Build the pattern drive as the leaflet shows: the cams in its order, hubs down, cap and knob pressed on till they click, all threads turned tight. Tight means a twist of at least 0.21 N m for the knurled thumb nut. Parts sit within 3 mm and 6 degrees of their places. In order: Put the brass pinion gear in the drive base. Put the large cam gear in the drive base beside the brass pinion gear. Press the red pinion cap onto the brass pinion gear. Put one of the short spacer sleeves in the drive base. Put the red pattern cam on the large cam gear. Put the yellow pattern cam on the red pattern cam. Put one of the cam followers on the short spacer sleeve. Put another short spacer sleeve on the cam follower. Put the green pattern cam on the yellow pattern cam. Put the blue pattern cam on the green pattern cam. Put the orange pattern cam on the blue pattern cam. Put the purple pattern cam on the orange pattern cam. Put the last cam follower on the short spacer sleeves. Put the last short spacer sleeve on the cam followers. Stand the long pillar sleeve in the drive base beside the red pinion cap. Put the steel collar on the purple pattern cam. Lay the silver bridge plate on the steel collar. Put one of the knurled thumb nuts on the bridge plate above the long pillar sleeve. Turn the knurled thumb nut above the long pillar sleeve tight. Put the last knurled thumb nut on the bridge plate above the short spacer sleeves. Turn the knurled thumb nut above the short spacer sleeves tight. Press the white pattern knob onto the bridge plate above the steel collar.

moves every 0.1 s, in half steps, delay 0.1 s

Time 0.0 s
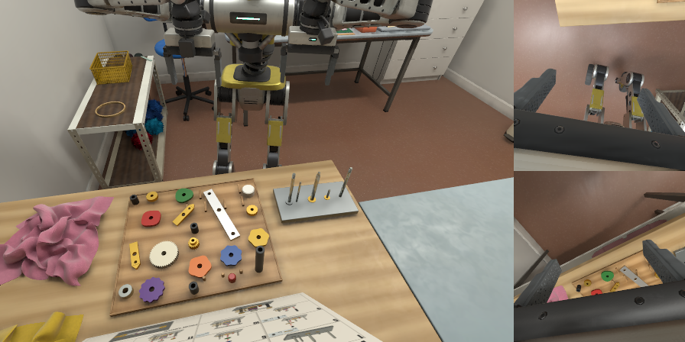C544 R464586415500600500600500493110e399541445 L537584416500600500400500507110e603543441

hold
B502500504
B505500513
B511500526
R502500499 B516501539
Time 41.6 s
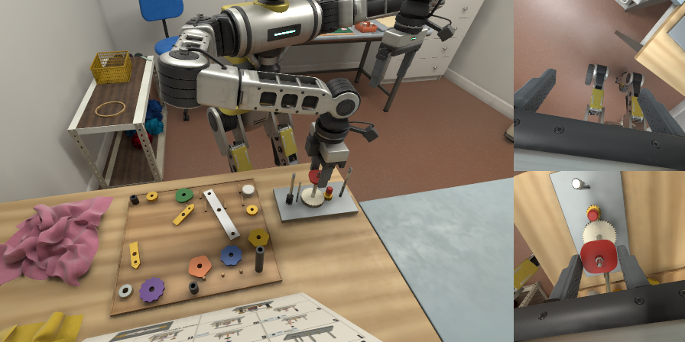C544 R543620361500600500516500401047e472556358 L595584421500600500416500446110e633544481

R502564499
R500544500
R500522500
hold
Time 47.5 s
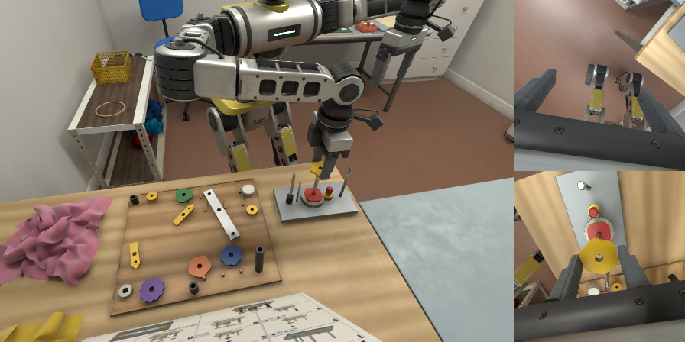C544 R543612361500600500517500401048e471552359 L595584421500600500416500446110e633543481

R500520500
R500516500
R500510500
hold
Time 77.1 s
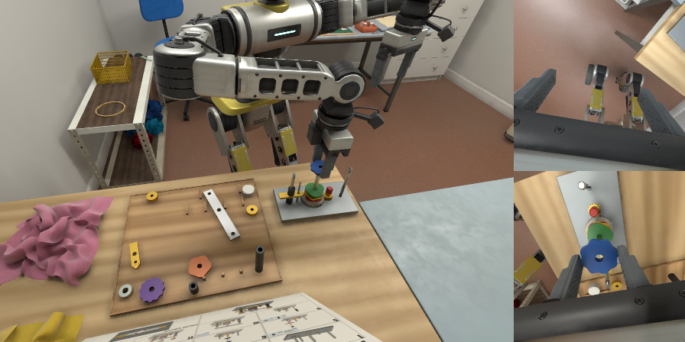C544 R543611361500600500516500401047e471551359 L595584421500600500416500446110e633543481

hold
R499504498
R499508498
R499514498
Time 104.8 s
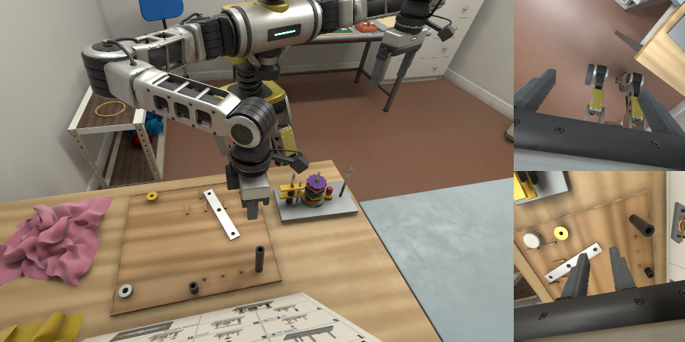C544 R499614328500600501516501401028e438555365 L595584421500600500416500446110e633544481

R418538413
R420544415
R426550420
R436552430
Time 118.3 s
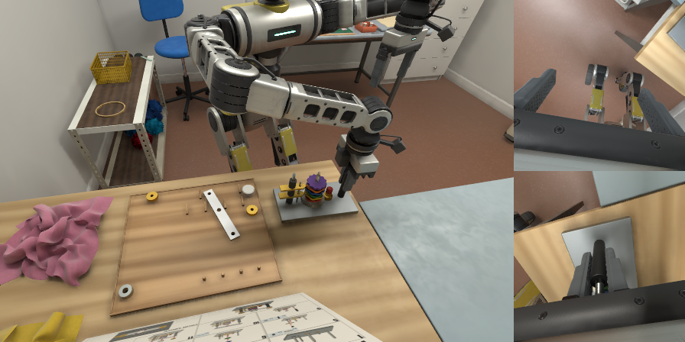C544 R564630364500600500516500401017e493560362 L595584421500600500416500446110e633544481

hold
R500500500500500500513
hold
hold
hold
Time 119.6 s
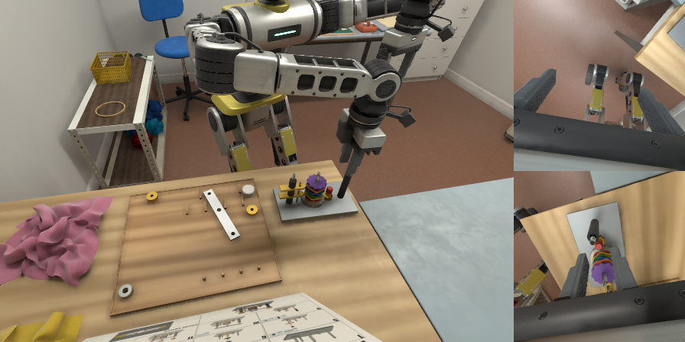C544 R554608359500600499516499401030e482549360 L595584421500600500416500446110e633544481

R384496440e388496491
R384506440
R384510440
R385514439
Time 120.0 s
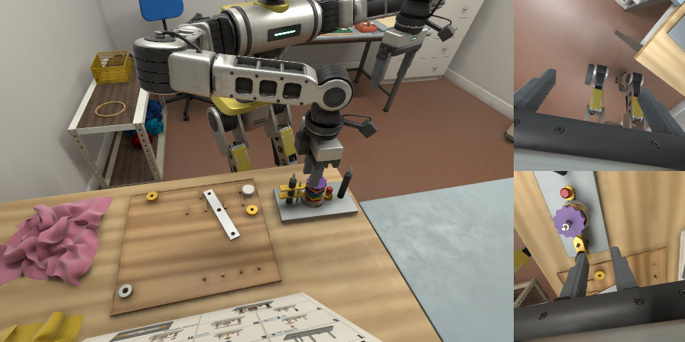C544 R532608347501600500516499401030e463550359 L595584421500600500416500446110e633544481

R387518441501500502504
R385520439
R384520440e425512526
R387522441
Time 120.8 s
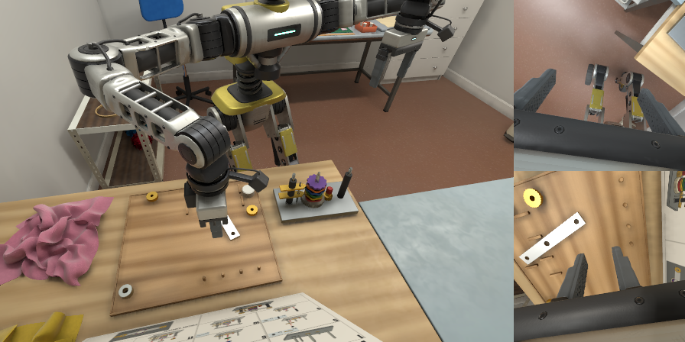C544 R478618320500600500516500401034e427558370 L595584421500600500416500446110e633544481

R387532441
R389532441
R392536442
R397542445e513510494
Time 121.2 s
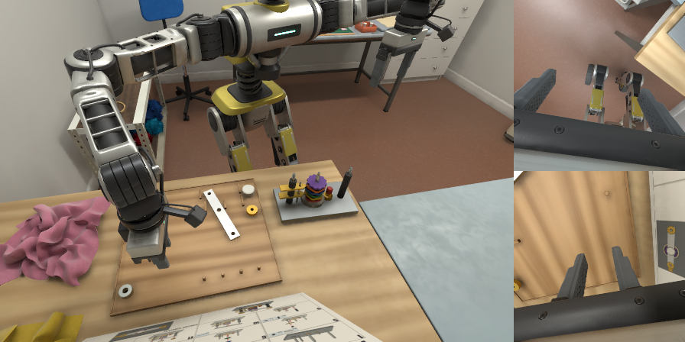C544 R454626307500600501516500401034e425561372 L595584421500600500416500446110e633544481

R406544451e522512482
R436542465e524512483
R468538479
R490522490
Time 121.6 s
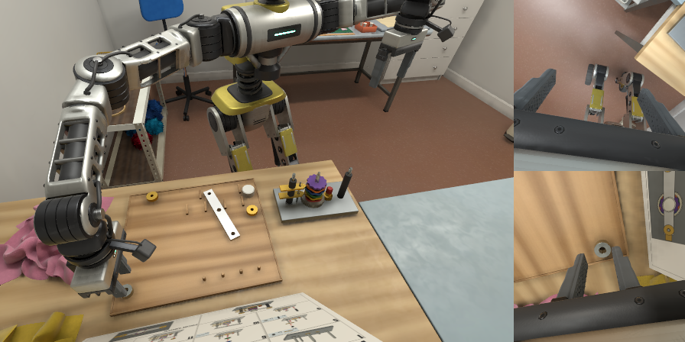C544 R439635299500600500516500401034e430564369 L595584421500600500416500446110e633544481

R499508498
hold
hold
R502512499
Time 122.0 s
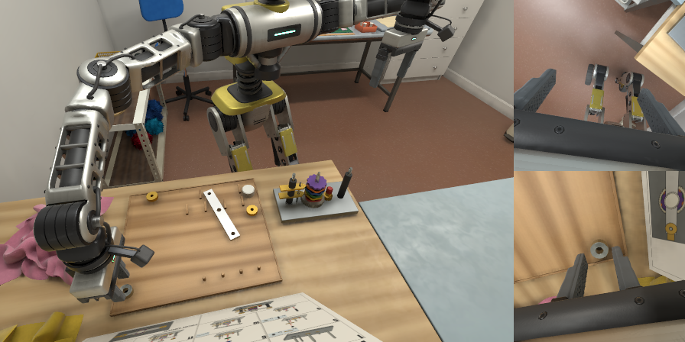C544 R439636299500600500516500401034e430564369 L595584421500600500416500446110e633544481

R500524500
R500528500
R500524500
R500516500
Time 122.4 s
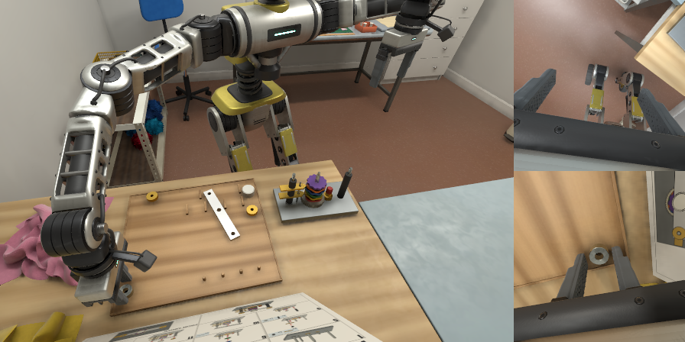C544 R439641299500600500516500401034e431567368 L595584421500600500416500446110e633544481

R500506500500500500466
hold
hold
hold
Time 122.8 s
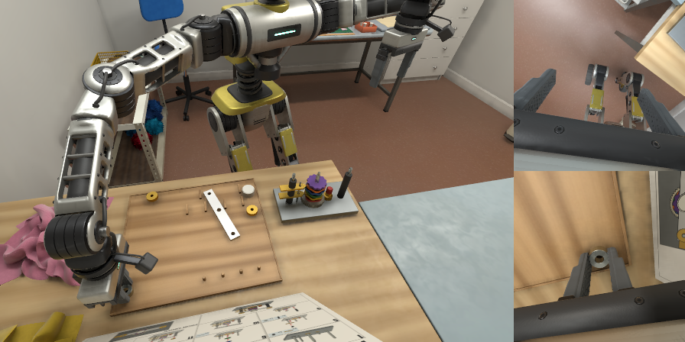C544 R439642299500600500516500401023e431567368 L595584421500600500416500446110e633544481

R503496500
R515484507
R530468518
R560456536
R589452552
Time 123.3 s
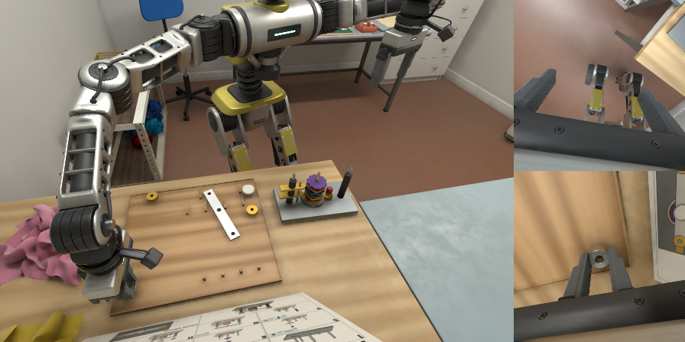C544 R443637302500600500516500401023e427564371 L595584421500600500416500446110e633544481

R604452563
R611454566
R614456566
R615458568e517480490
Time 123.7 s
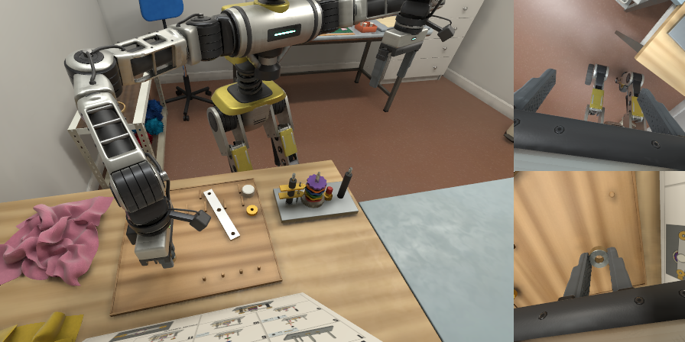C544 R463628314499600499516499401023e424561373 L595584421500600500416500446110e633544481

R615458568
R614460566
R615462568
R615464568
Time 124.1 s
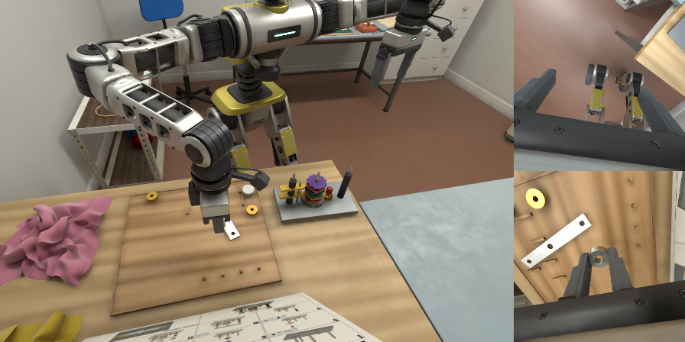C544 R488619328499600499516500401023e429557369 L595584421500600500416500445110e633544481

R616466567
R618466568
R616470570e589474473
R615474568e594470480
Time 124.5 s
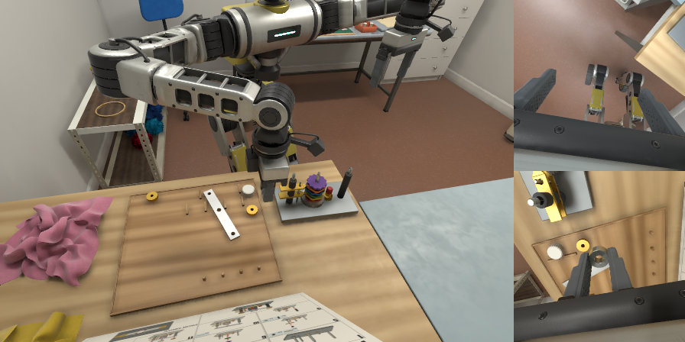C544 R517611345499600500516500401023e450552361 L595584421500600500416500446110e633544481

R614480566
R606490562
R573510544
R539526524
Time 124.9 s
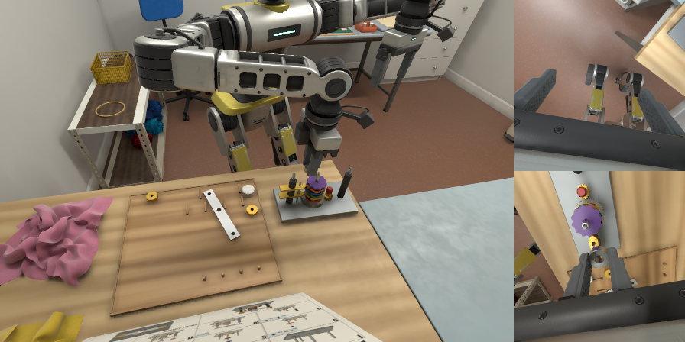C544 R540607359499600500516500401023e470549359 L595584421500600500416500446110e633544481

R515520507
R503508500
hold
hold
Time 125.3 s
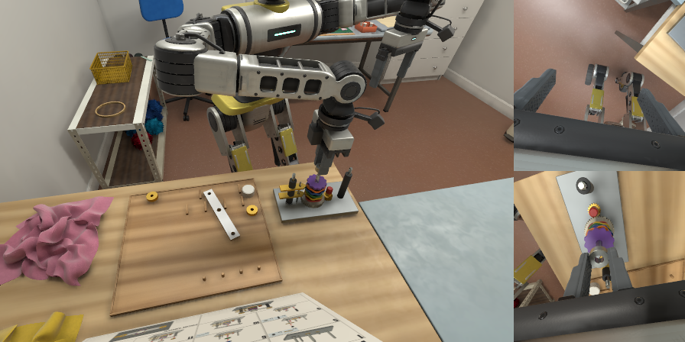C544 R543611361500600500516500401023e472550359 L595584421500600500416500446110e633544481

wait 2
R500502500
R500506500
R500514500
R500520500
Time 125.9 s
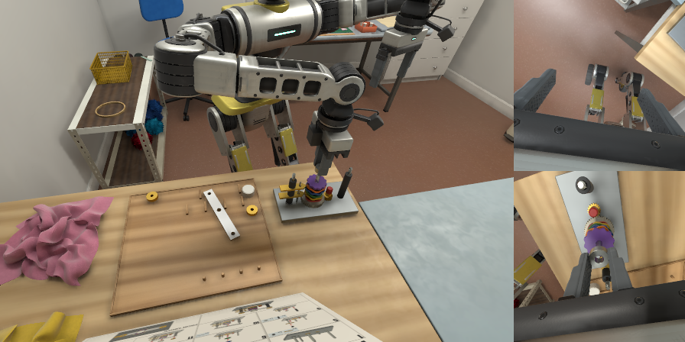C544 R543612361500600500516500401023e471550359 L595584421500600500416500446110e633544481

R500522500
R500518500
R500510500
hold
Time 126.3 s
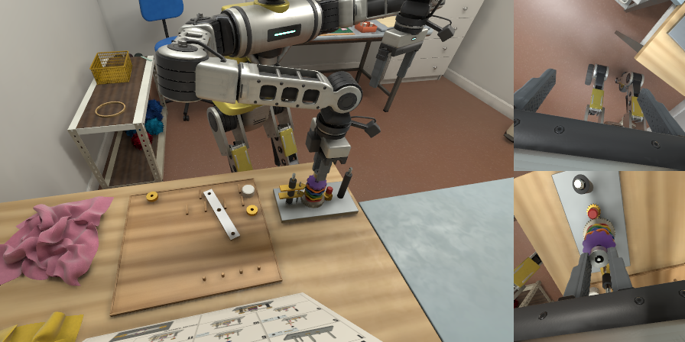C544 R543616361500600500516500401023e472552359 L595584421500600500416500446110e633544481

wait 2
R500508500
R500518500
R500522500
R500518500
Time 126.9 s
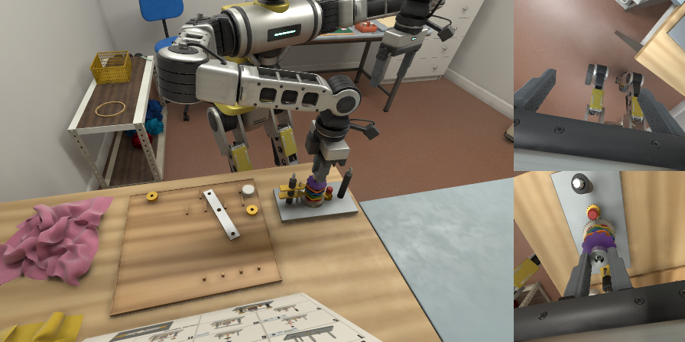C544 R543618361500600500516500401023e472553358 L595584421500600500416500446110e633544481

R500510500
hold
hold
R500500500500500500515
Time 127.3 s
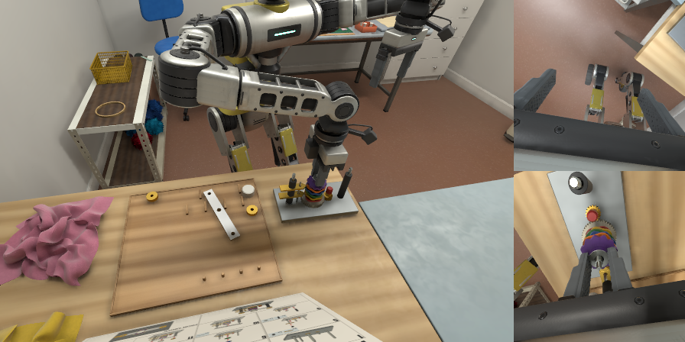C544 R543621361500600500516500401023e472555358 L595584421500600500416500446110e633544481

hold
hold
hold
R500496500
R494480499
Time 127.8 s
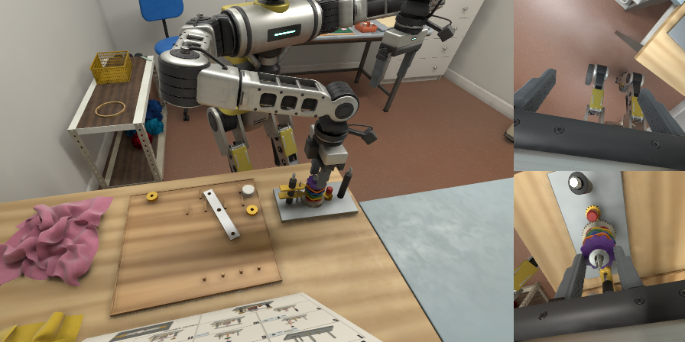C544 R543621361500600500516500401038e472555358 L595584421500600500416500446110e633544481

R483462497500502500500
R449454487500514500500
R412458479500532500500
R387478475500556500500e387486517
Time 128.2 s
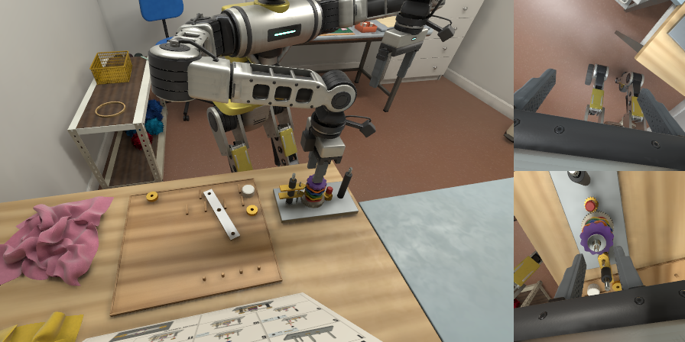C544 R538614359500600500512500401038e466552359 L595584421500600500416500446110e633544481

R378498474500576500497
R377516472500588500500
R377530472501592502500
R382544476501588502500
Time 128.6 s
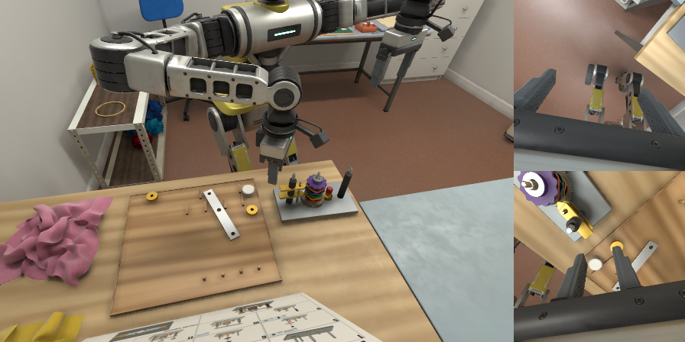C544 R509613353501600500452500412035e435554367 L595584421500600500416500446110e633544481

R391558477501576502500
R407574480501554502500
R430584484498532501500
R459574490498514501500
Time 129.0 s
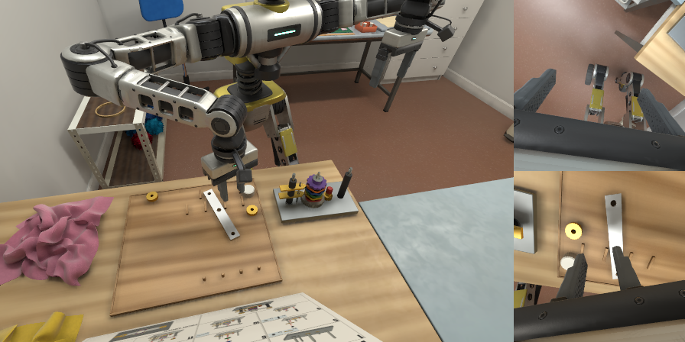C544 R489625349500600501417501444035e422559374 L595584421500600500416500446110e633544481

R482554496
R494528499
R500508500
hold
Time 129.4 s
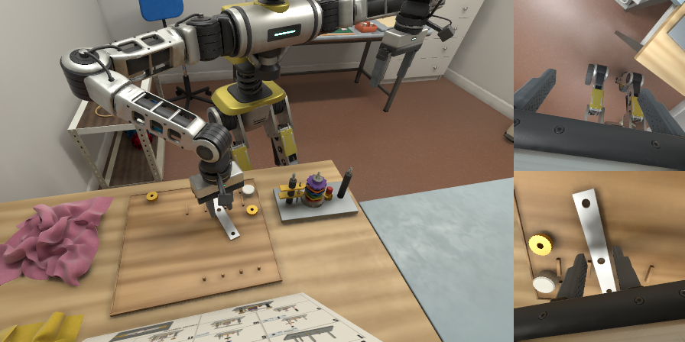C544 R483637347500600500414500449035e420562376 L595584421500600500416500446110e633544481

hold
R501512502
R501524502
R500526500
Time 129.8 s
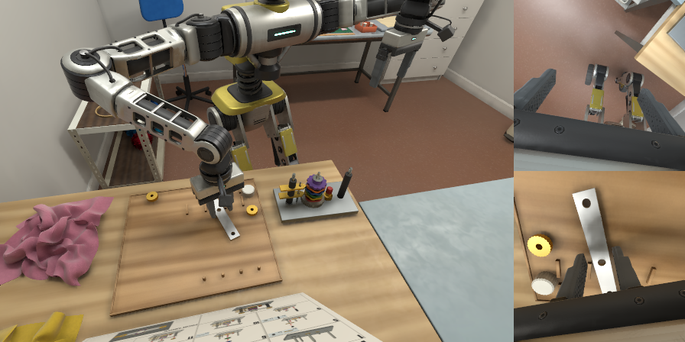C544 R483639348500600500414500449035e420563376 L595584421500600500416500446110e633544481

R500522500
R500512500
R500504500500500500465
hold
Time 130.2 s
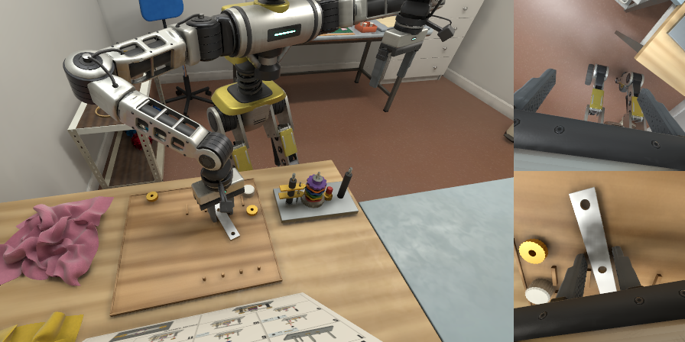C544 R483643348500600500414500449034e421564375 L595584421500600500416500446110e633544481

hold
hold
R500496500
R500476500
R506448501500498500500e493484505 Le500500500
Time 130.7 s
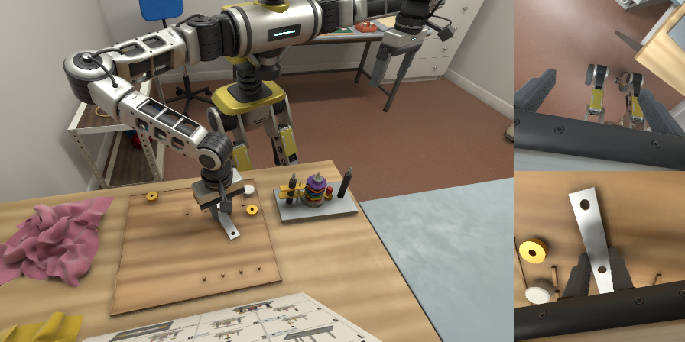C544 R483642348500600500414500449025e421564375 L595584421500600500416500446110e633544481

R526418506500490500500e507476495
R554398511500476500500
R583402517500450500500
R605416523501426502500
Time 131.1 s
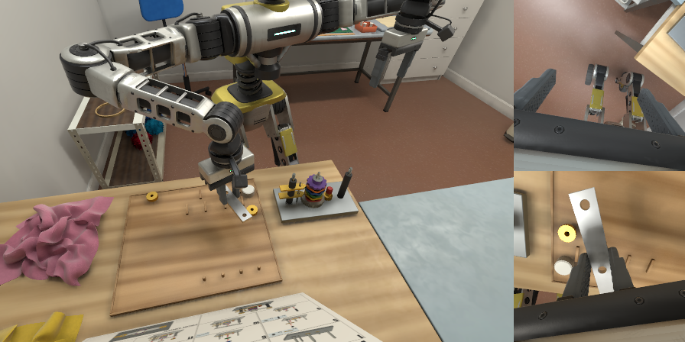C544 R491623349500600500422500438025e422559374 L595584421500600500416500446110e633543481

R619432526501412502500e600456448
R626444525500406500500
R630454528499408498500
R631466529502418499500
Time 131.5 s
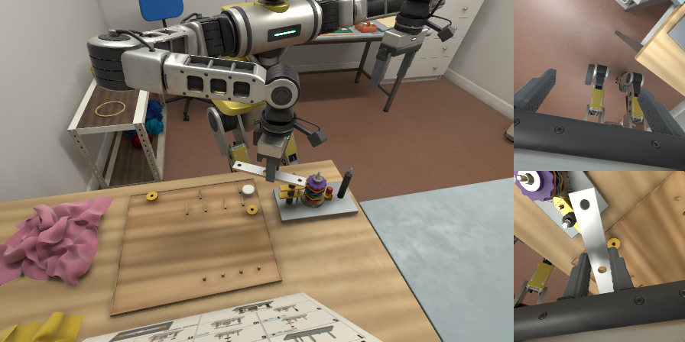C544 R521608356499600499486499401025e450549362 L595584421500600500416500446110e633544481

R631482529502442499500
R623498525499466498500
R584520518499484498500
R543536509
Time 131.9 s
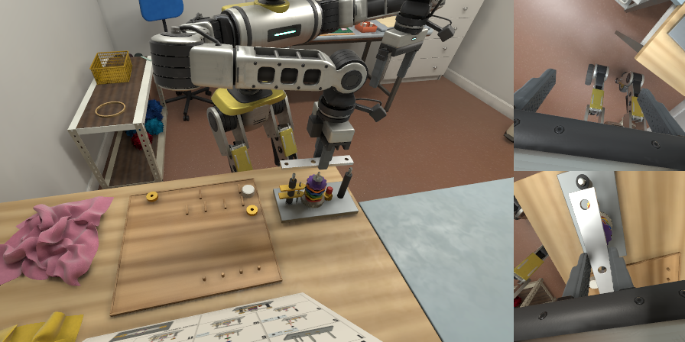C544 R546607361499600500517500402025e474548359 L595584421500600500416500446110e633544481

R514528500
hold
hold
hold
R500502500
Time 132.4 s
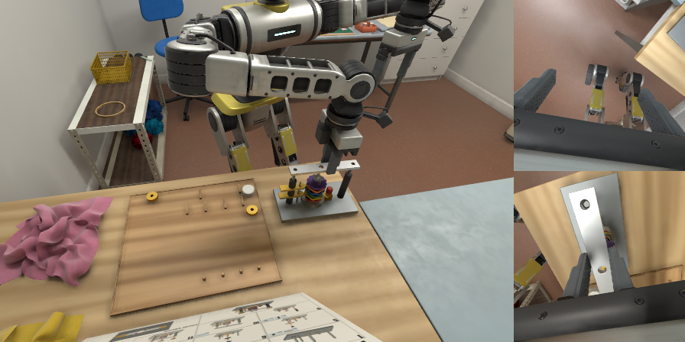C544 R548611361500600500517500401025e476550359 L595584421500600500416500446110e633544481

R500506500500502500500
R498512501
R498514501
R499510498
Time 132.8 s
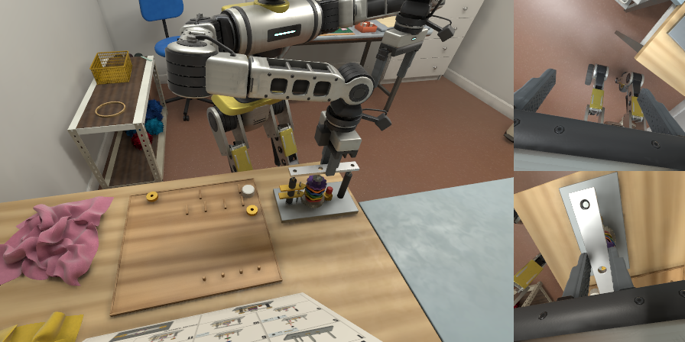C544 R548613361500600500516500401025e476551359 L595584421500600500416500446110e633544481

Re498492501
hold
hold
R500510500
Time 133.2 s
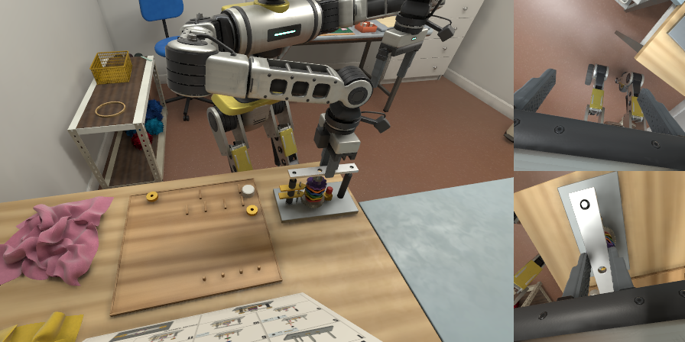C544 R548613361500600500516500401025e476550359 L595584421500600500416500446110e633544481

R500518500
R500520500
R500518500
hold
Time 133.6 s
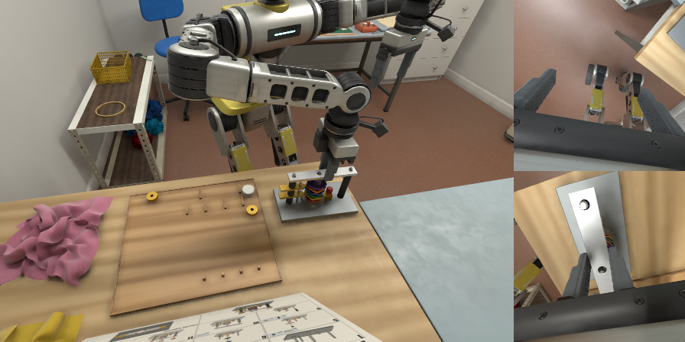C544 R548617361501600500516500401025e476552359 L595584421500600500416500446110e633544481

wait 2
R500506503
R500504503
hold
R498504504
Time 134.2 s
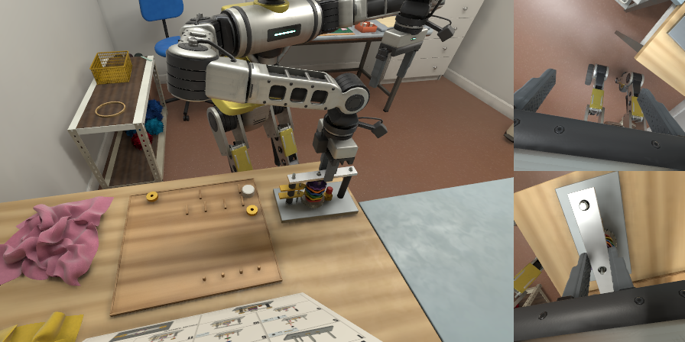C544 R548617361501600500516500401025e476552359 L595584421500600500416500446110e633544481

R497504502
hold
hold
hold
hold
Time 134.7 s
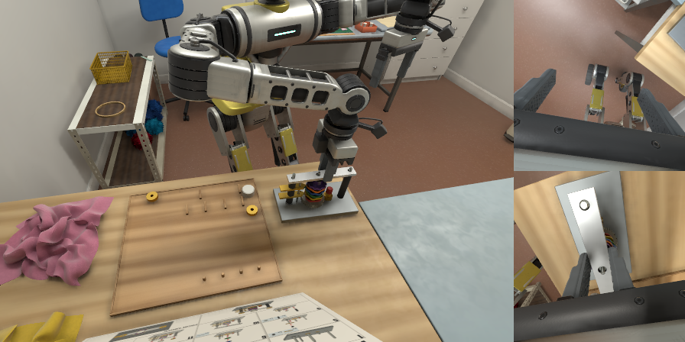C544 R547617361499600500516500401025e476552359 L595584421500600500416500446110e633544481

R500502500
hold
R500504500
hold
hold
hold
R500500500500500500500
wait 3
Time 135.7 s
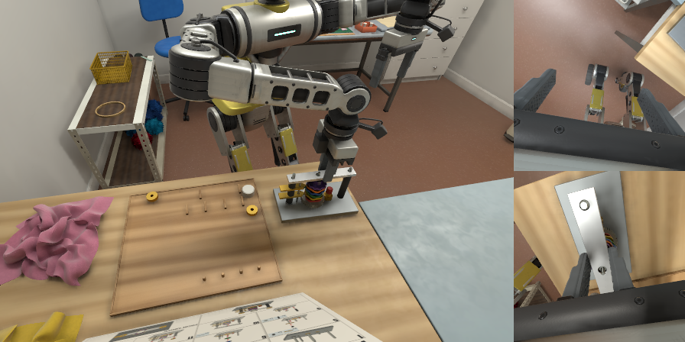C544 R547618362499600499516500401025e477552359 L595584421500600500416500446110e633544481

R500500500500500500513
hold
hold
hold
R499492498500500497500
